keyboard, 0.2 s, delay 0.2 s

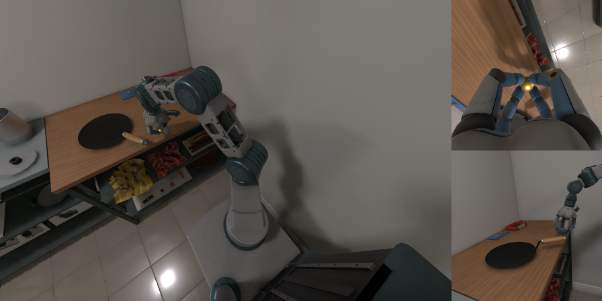R -339 606 575, -18 96 22, -59 7 -80, 19, tips 0 -18 156, 19 0 157, 0 19 156, -19 0 156. Base. Camera 661, 0 81 59, 100 0 0

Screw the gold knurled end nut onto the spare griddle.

> r2 s13 i9 q6 j2 x15
